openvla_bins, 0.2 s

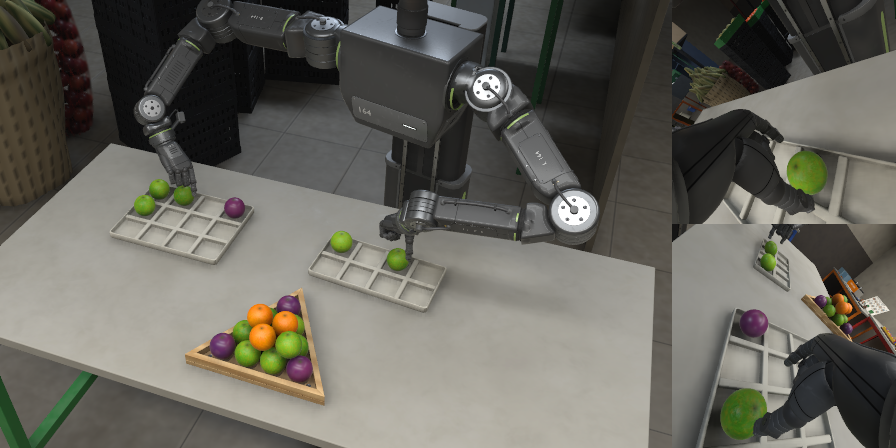R -379 -98 1849, -1 77 63, 66 48 -58, 48, tips 13 -2 105, 13 81 106, 5 37 62, -8 33 55, -18 33 50. L 145 49 1693, -2 77 64, 43 58 -69, 47, tips 13 1 105, 12 -80 105, 5 -37 62, -8 -33 55, -18 -33 50. Base. Camera 1191, 1 -77 -64

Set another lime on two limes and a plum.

123 125 136 128 125 125 152 128 128 128 128 128 128 128 128 128 128 128 128 128 128 128 128 128 128 128 128 128 150 128 128 128 128 128 128 128 128 128 128 128 128 128 128 128 128 128 128
